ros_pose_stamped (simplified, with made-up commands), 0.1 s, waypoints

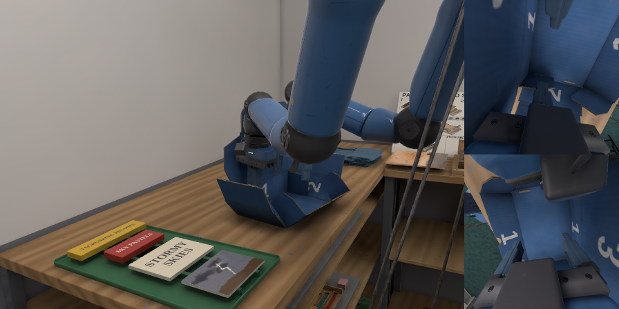R 484 -145 105, -1 15 -99, 99 13 0, 80. L 514 -25 80, 11 1 -99, -99 -12 -11, 0. Base. Camera -187 681 394, 72 -65 -21, -68 -74 -3
right_pose: {position: {x: 0.4840, y: -0.1450, z: 0.1052}, orientation: {x: -0.659, y: -0.748, z: -0.053, w: 0.057}}
right_gripper: {position: 0.0802}
left_pose: {position: {x: 0.5138, y: -0.0249, z: 0.0797}, orientation: {x: -0.748, y: 0.661, z: -0.038, w: 0.042}}
left_gripper: {position: 0.0000}
base: {forward: 0.0000, left: 0.0000, turn_left: 0.000}

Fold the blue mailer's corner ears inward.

right_pose: {position: {x: 0.4570, y: -0.2141, z: 0.1194}, orientation: {x: -0.663, y: -0.748, z: -0.033, w: 0.015}}
left_pose: {position: {x: 0.5137, y: -0.0246, z: 0.0732}, orientation: {x: -0.748, y: 0.662, z: -0.035, w: 0.043}}
left_gripper: {position: 0.0004}
base: {forward: -0.0002, left: -0.0001, turn_left: 0.001}
